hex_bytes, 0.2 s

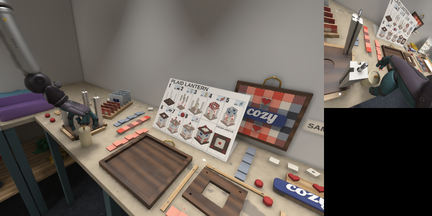R -331 368 581, 0 100 0, 96 0 30, 67, tips 15 6 125, 24 87 126, 6 88 125, -10 40 66, -21 39 60. Base. Camera 466, 2 41 91, 100 -4 0

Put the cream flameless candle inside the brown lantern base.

8048048AB8008008004F4800800800800800800800800800800800800800800800800800800
